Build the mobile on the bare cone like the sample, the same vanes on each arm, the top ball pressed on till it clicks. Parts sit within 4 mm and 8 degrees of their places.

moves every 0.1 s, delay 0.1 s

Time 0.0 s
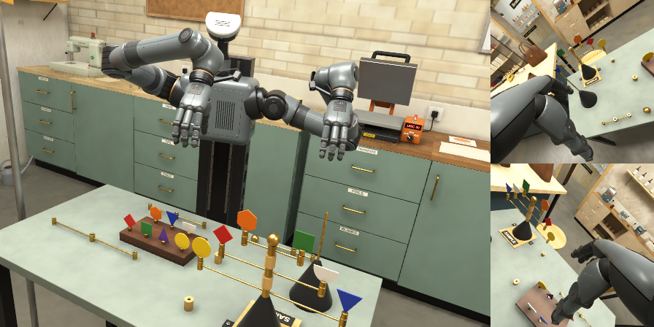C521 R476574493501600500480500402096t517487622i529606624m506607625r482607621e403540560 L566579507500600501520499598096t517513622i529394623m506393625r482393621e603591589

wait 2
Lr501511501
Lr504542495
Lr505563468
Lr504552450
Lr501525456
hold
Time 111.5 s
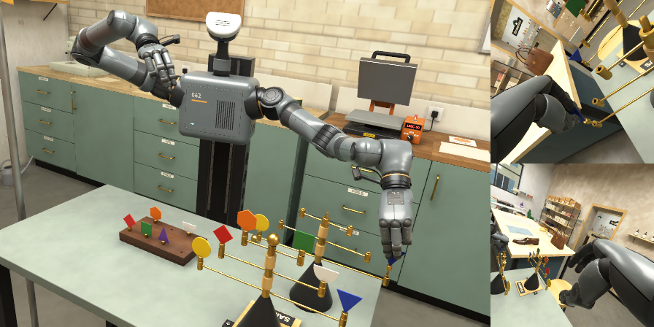C521 R455543500539585465517456412046t517516623i526578624m506578624r487540567e366537594 L591613432522596485535507593000t516462623i524448625m506447624r486457556e577585546

L500509500
L500509500
hold
L500502501
hold
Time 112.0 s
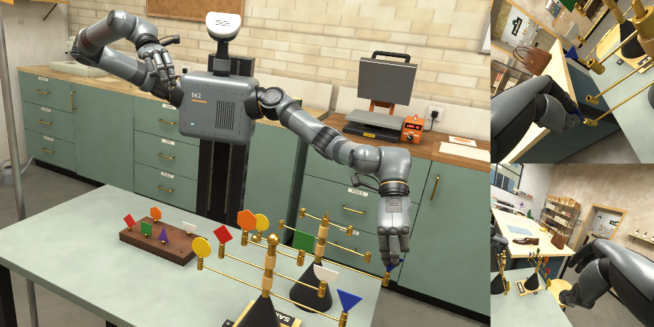C521 R455543500539585465517456412046t517516623i526578624m506578624r487540567e366537594 L591617432522596485535506593000t516462623i524448625m506447624r486457556e577587547

hold
hold
Lt501495499i500503499m500502500
Lt500501500i500499500m500499500
hold
Lt500501500i500498500m500498500
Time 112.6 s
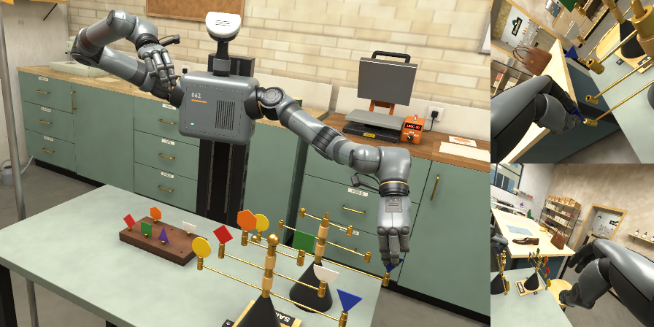C521 R455543500539585465517456412046t517516623i526578624m506578624r487540567e366537594 L591617432522596485535506593001t516464624i524447625m506446625r486457556e577587547

Lt500502500i500498500m500497500
Lt500503500i500497500m500496500
Lt500509500i501489500m500491500r500502504
Lt500513500i502484500m500487500r500503506
Lm500488500r500502508
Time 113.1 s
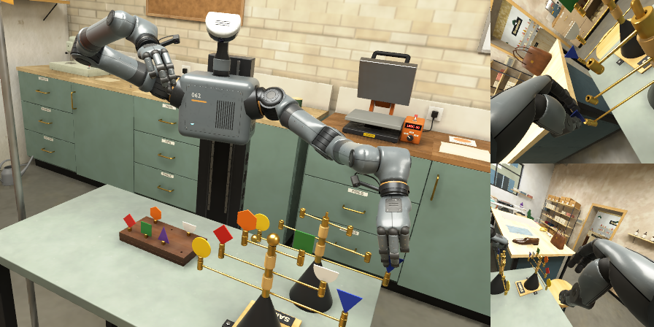C521 R455543500539585465516456412046t517516623i526578624m506578624r487540567e366537594 L591617432522596485535506593013t516469624i525440625m506439625r487458558e577587547

hold
Lr500500504
hold
hold
Lt501500500r500500501
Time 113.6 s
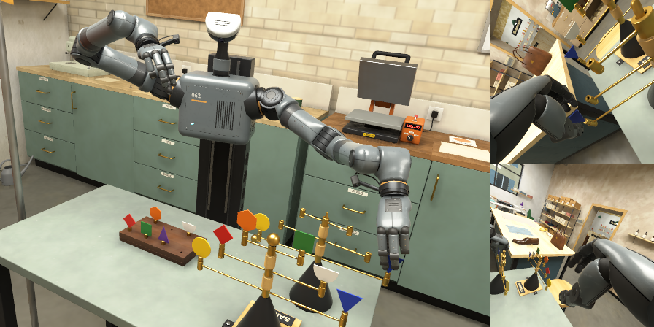C521 R455543500539585465516456412046t517516623i526578624m506578624r487540567e366537594 L591617432522596485535506593032t516478624i526429625m506429625r487460566e577587547

L504493500
L511483499
L511469501501501501500
L504458505502501502500
L490456511502501503500
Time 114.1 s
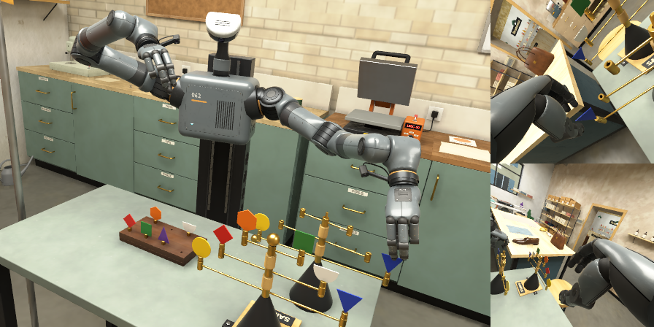C521 R455544500539585465517456412046t517516623i526578624m506578624r487540567e366537594 L595605432521597486536506593032t517478624i526429625m506429625r487460567e576580544

L473462517502502503500
L462473520503502503500e514501512
L455483521503501503500
L451491521503501504500
L449496520502502504500
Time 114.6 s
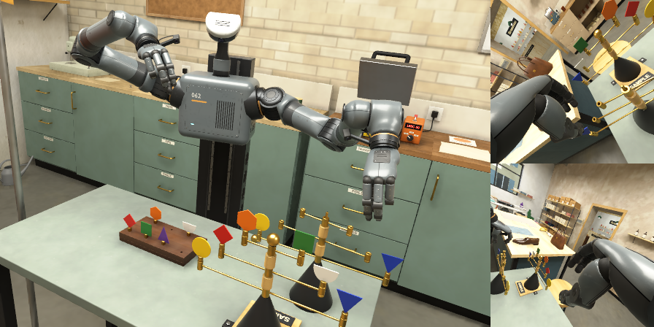C521 R455543500539585465517456412046t517516623i526578624m506578624r487540567e366538594 L575592443515598490538504592032t517478624i526429625m506429625r487460567e583581550

L449499520502502503500
L449502521502501502500
L449504520502501503500
L450506519502501503500
L450506519502501502500
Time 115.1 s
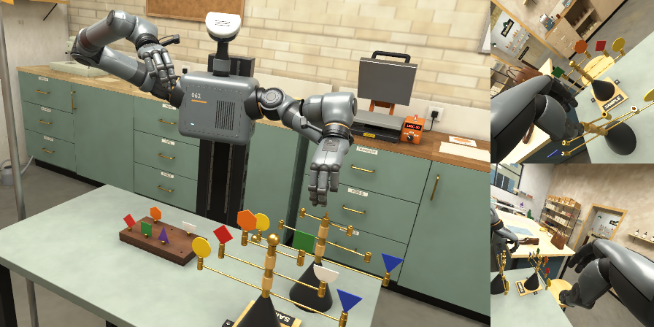C521 R455543500539585465517456412046t517516623i526578624m506578624r487540567e366538594 L547592453510599492540503592032t517478624i526429625m506429625r487460567e583587552

L450508519502501502500
L450509519502502503500
L451509519
L451510519502501502500
L451511518502501502500
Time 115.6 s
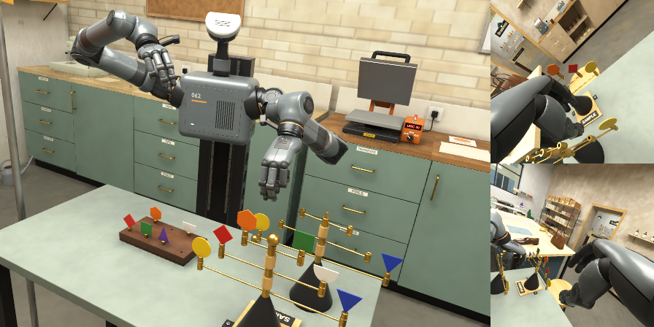C521 R455543500539585465517456412046t517516623i526578624m506578624r487540567e366537594 L523596463507600494541502591032t517478624i526429625m506429625r487460567e579592550

L451512518501501502500
L451513518501501502500
L452513518501501502500
L452514517501501502500
L452515517
